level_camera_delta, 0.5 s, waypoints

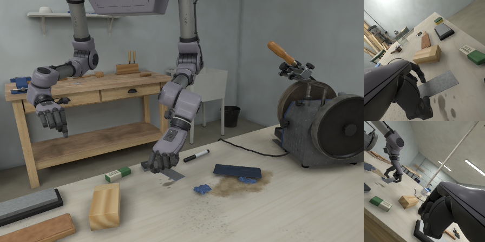R -395 317 819, 33 85 -41, 54 -53 -66, 0, tips 21 44 80, 20 47 125, 5 44 74, -11 40 66, -27 38 60. L -59 407 729, 0 100 0, 62 1 78, 19, tips 15 -22 108, 23 -69 109, 5 -45 63, -12 -42 56, -28 -39 51. Base. Camera 468, -1 32 95, 100 2 0

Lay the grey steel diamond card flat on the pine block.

R501500500500500500500t501501500i501500500m500500500r500500500l500500500 L501500500500500500485t501492498i500507497m500500500r500500501l500501500 B507485415
